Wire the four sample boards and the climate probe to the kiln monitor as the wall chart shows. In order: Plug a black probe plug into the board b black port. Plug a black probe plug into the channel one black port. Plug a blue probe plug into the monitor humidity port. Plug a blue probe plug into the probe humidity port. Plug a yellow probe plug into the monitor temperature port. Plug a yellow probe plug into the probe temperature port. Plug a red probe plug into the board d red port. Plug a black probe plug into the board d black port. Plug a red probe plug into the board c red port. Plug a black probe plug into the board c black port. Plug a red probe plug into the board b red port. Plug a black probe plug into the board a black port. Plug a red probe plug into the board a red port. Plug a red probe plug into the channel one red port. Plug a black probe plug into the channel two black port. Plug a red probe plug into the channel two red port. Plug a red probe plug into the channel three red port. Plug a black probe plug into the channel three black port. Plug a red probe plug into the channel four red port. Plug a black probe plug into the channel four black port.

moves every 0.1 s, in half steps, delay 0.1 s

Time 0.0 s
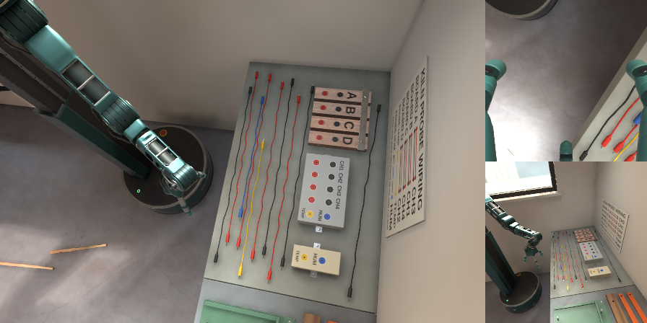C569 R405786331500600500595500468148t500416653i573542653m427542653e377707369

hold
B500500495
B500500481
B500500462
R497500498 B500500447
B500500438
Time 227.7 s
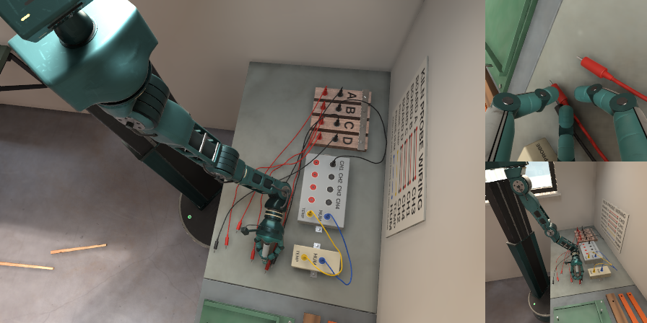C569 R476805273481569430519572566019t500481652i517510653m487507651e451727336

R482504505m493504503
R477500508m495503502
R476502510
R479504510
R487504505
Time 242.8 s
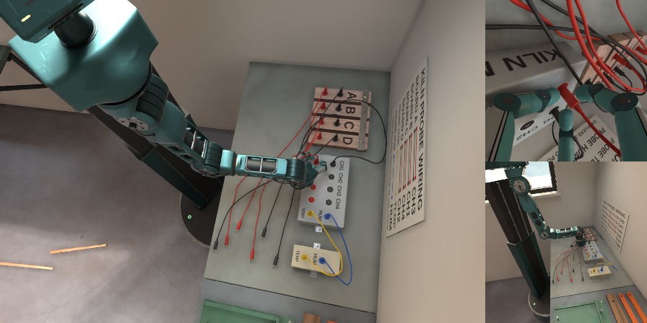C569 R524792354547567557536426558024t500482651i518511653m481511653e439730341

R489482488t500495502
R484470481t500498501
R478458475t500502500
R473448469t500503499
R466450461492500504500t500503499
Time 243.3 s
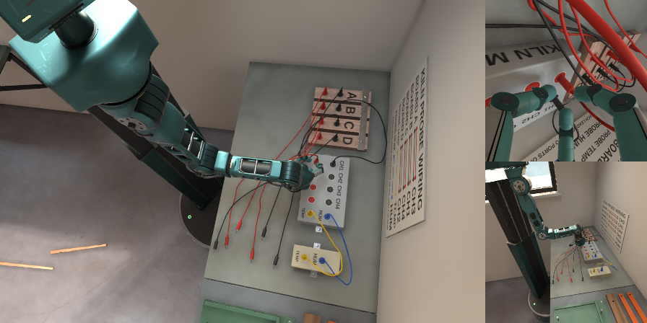C569 R519784349547568557536427558025t500478653i517510653m482510653e435731341

R453462455479502512500
R437482446469504520500
R423500439467508526500
R412514434468510529500
R408518433469512530500
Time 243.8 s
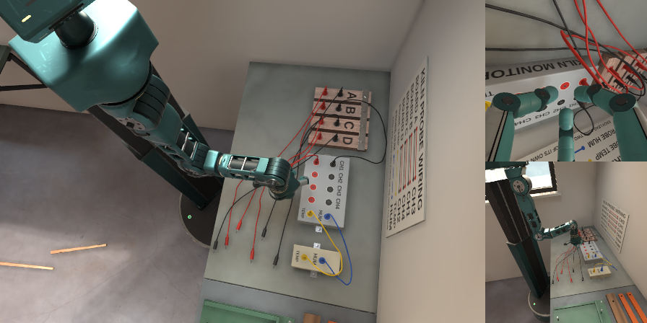C569 R503779334537585538549448570024t500480652i517510653m483510652e428732342

R407520435471514528500
R407522435471514528500
R405522436471514531500
R404522438470514533500
R404520438471514534500
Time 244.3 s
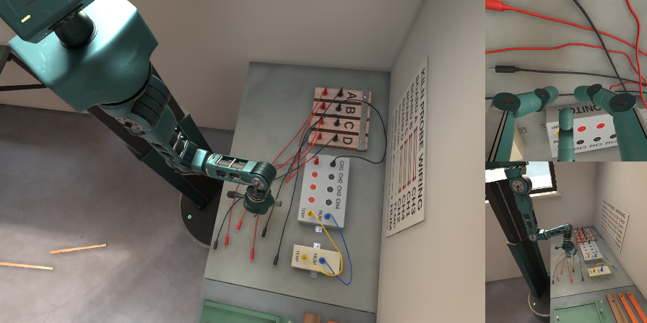C569 R477784315515598510567482572023t500480652i517510653m483510652e419732344

R404520438471514534500
R404520438471516534500
R403520440472518537500
R403522440470518540500
R405528441469516541500
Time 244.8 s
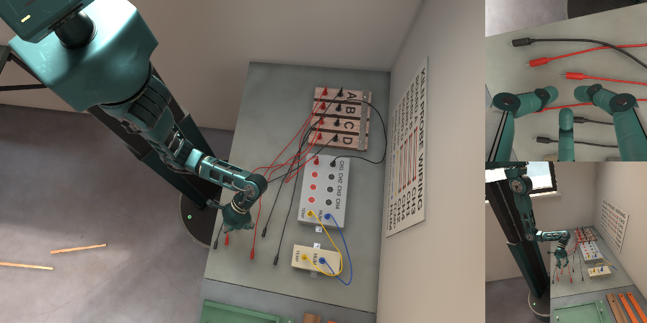C569 R450789298484598485577522560023t500480652i517510653m483510652e415731347

R420534451475510536500
R444534465483504527500
R468526480490500518500
R487514491
hold
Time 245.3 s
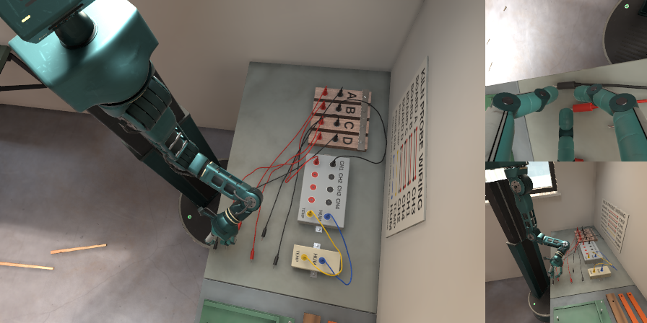C569 R433797288459587472571549550023t500480652i517510653m483510652e417732346

R501500498499500502500
hold
hold
R493510495492500511500
R487520491485502521500
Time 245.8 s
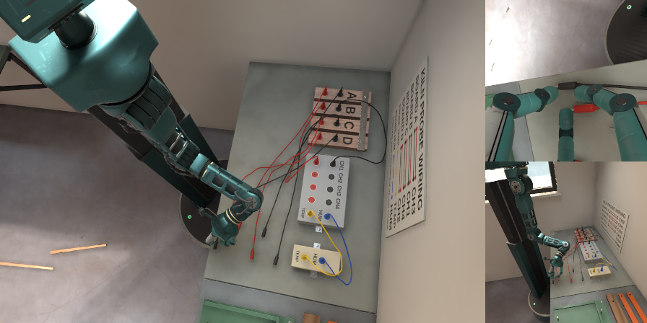C569 R433797288458586471571551549023t500480652i517510653m483510652e418732346

R485532490482502526500
R485538490483502525500
R490536493490500515500
R495528497
R498516499
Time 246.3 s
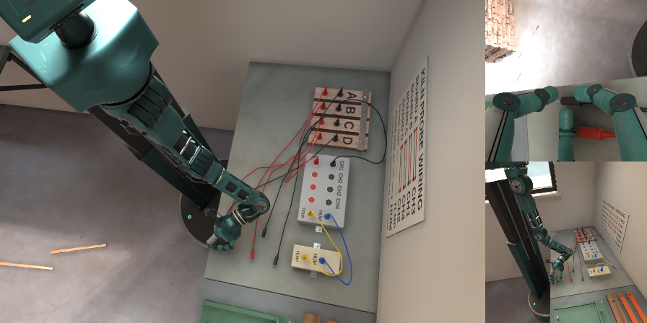C569 R430805285443572461560570540023t500480652i517510653m483510652e430731339

hold
R499504502
hold
R500504500502500501500
hold
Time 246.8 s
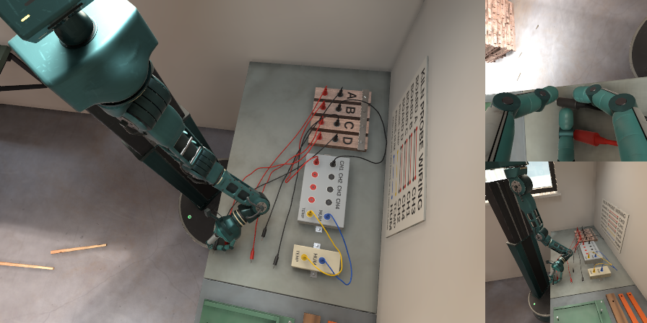C569 R429806285443572460560570540022t500480652i516509652m483510652e432731338

Rt500512500i486492495m512493497
Ri483490492m516491493
Ri486492493
Ri489495494m512494494
Ri489495495
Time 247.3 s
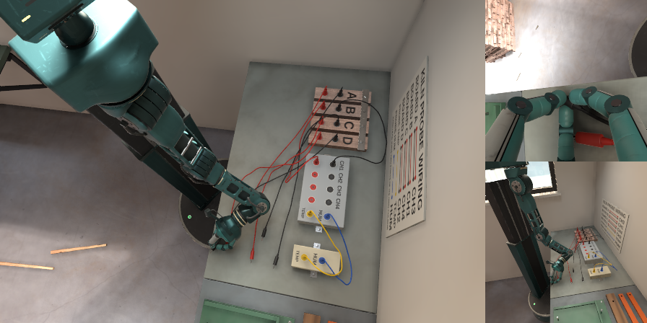C569 R430806285443572461559570540008t500491653i512507651m487507652e432731338

Ri489496495
Ri489496495
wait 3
Rt500510495
Rt500522486i475486482m525485482
Rt500529477i464479466m537479466
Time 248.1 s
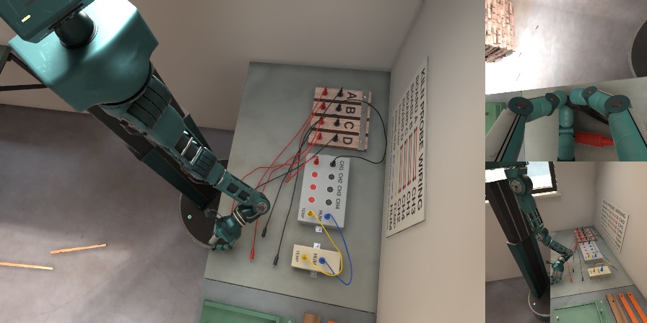C569 R430806285443572461559569540007t500493652i512507652m487507652e432731338

Ri464480466m539478464
Rt500523482i467481469m535480468
Rt500523482i466480468m536479466
Ri466480467
hold
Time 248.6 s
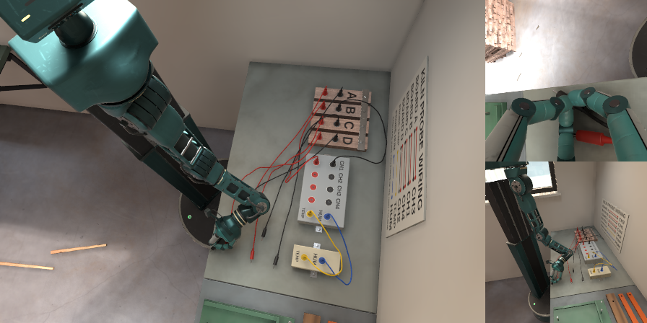C569 R429806285442572460559570540000t500500647i510505650m489507651e432731338

hold
Rt500495503
Rt500492504
hold
Rt500499500
Rt500503499
hold
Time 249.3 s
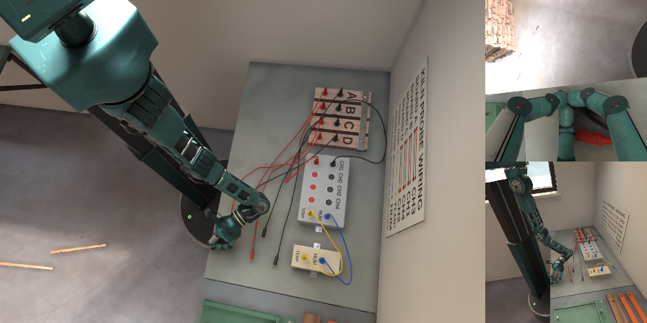C569 R429806285443572461559570540003t500494651i509505650m489506651e432731338

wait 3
R500488500
R500472500501500498500
R509464501501502491500
R523464509504502481500
R556462522513498468500
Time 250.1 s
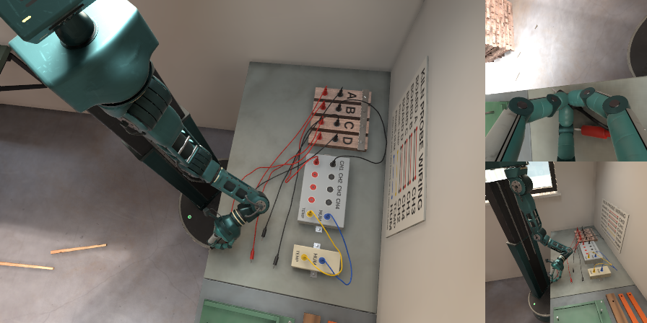C569 R430801285445574462562567541003t500495651i509505650m489506651e427732341

R585462532520492458500
R600468538524488456500
R607472543527486455500
R607474546527484458500
R606474550526486460500
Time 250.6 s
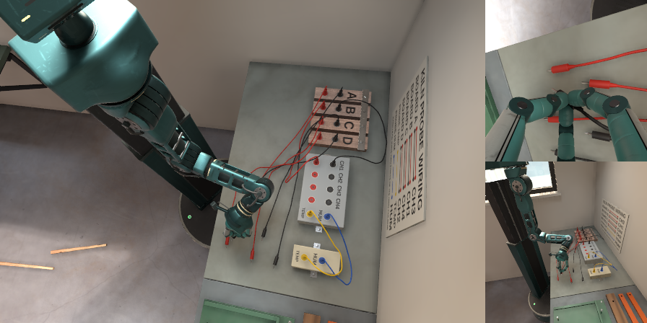C569 R453793294478594475577533555003t500495651i509505650m489506651e420732344

R605474552528488461500
R604474553528490463500
R603474552528490463500
R604474553529492466500
R604476553529492469500
